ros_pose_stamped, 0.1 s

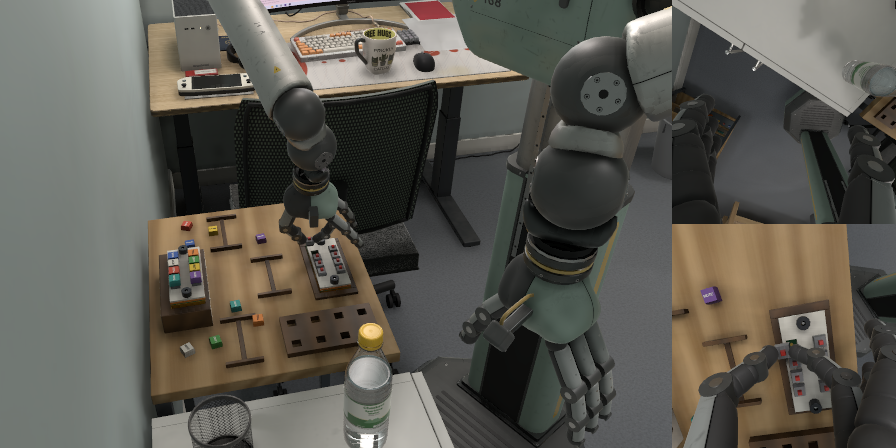R 339 -229 877, -14 -22 -97, -84 55 0, 9, tips 0 -15 145, 23 82 142, 0 12 147, -23 88 141. L 484 309 1095, 0 0 -100, 0 -100 0, 126, tips 0 76 145, 23 -74 147, 0 -74 147, -23 -74 147. Camera 935 525 1629, -53 -60 -60, -76 65 1
right_pose: {position: {x: 0.3387, y: -0.2290, z: 0.8765}, orientation: {x: 0.470, y: -0.873, z: 0.064, w: 0.115}}
right_gripper: {position: 0.0095}
right_thumb: {thumb_x: 0.0000, thumb_y: -0.0148, thumb_z: 0.1450}
right_index: {index_x: 0.0230, index_y: 0.0822, index_z: 0.1424}
right_middle: {middle_x: 0.0000, middle_y: 0.0124, middle_z: 0.1466}
right_ring: {ring_x: -0.0230, ring_y: 0.0878, ring_z: 0.1406}
left_pose: {position: {x: 0.4840, y: 0.3091, z: 1.0947}, orientation: {x: 1.000, y: 0.000, z: -0.001, w: 0.000}}
left_gripper: {position: 0.1261}
left_thumb: {thumb_x: 0.0000, thumb_y: 0.0757, thumb_z: 0.1449}
left_index: {index_x: 0.0230, index_y: -0.0741, index_z: 0.1465}
left_middle: {middle_x: 0.0000, middle_y: -0.0741, middle_z: 0.1465}
left_ring: {ring_x: -0.0230, ring_y: -0.0741, ring_z: 0.1465}

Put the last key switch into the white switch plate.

right_pose: {position: {x: 0.3300, y: -0.2213, z: 0.8730}, orientation: {x: 0.468, y: -0.874, z: 0.064, w: 0.116}}
right_gripper: {position: 0.0000}
right_thumb: {thumb_x: 0.0000, thumb_y: -0.0093, thumb_z: 0.1431}
right_index: {index_x: 0.0230, index_y: 0.0823, index_z: 0.1424}
right_middle: {middle_x: 0.0000, middle_y: 0.0040, middle_z: 0.1436}
right_ring: {ring_x: -0.0230, ring_y: 0.0874, ring_z: 0.1408}
left_pose: {position: {x: 0.4841, y: 0.3090, z: 1.0947}, orientation: {x: 1.000, y: 0.000, z: -0.001, w: 0.001}}
